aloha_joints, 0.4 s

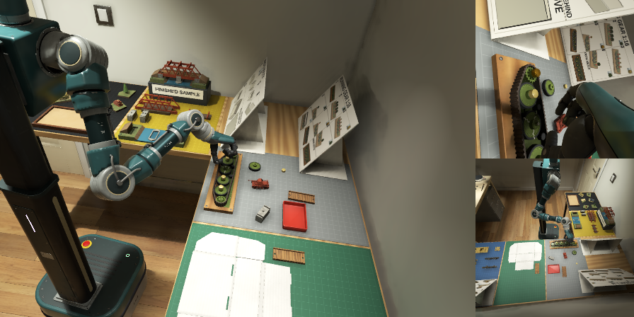R joints -34 20 41 122 2 -70 14, 236 -544 73, -22 -35 -91, 77 -64 6, 15, tips 17 26 106, 17 68 108, 6 44 74, -10 40 66, -22 40 60. Torso joints 771. Base. Camera -644 -726 826, 76 12 -63, 23 -97 9
[-0.591, 0.356, 0.710, 2.126, 0.041, -1.228, 0.253, 0.16, 0.017, 0.026, 0.106, 0.017, 0.068, 0.108, 0.006, 0.044, 0.074, -0.010, 0.040, 0.066, -0.022, 0.040, 0.060, 0.771, 0.000, 0.000, 0.000]

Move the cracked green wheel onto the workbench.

[-0.582, 0.343, 0.691, 2.091, 0.018, -1.191, 0.258, 0.16, 0.017, 0.026, 0.106, 0.017, 0.068, 0.108, 0.006, 0.044, 0.075, -0.010, 0.040, 0.066, -0.021, 0.040, 0.060, 0.771, 0.000, 0.000, 0.000]
